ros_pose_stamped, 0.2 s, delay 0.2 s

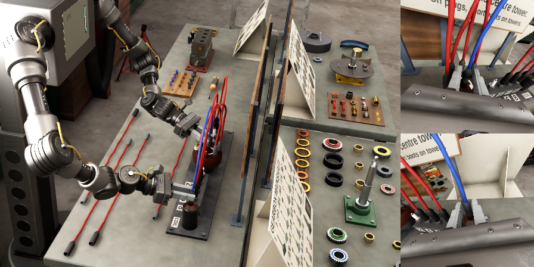R 620 -316 146, 93 24 -27, 25 -97 0, 23. L 621 7 152, 90 -34 -27, -35 -94 0, 25. Base. Camera 810 -1589 1219, -11 83 -55, 98 18 7
right_pose: {position: {x: 0.6201, y: -0.3165, z: 0.1461}, orientation: {x: -0.789, y: -0.102, z: -0.601, w: 0.077}}
right_gripper: {position: 0.0229}
left_pose: {position: {x: 0.6214, y: 0.0071, z: 0.1517}, orientation: {x: 0.784, y: -0.141, z: 0.596, w: 0.107}}
left_gripper: {position: 0.0249}
base: {forward: 0.0000, left: 0.0000, turn_left: 0.000}

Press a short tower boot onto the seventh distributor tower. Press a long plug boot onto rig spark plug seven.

right_pose: {position: {x: 0.5622, y: -0.3317, z: 0.1567}, orientation: {x: -0.805, y: -0.132, z: -0.574, w: 0.071}}
left_pose: {position: {x: 0.5643, y: 0.0280, z: 0.1615}, orientation: {x: 0.797, y: -0.173, z: 0.571, w: 0.097}}
left_gripper: {position: 0.0229}
base: {forward: 0.0001, left: 0.0000, turn_left: 0.000}
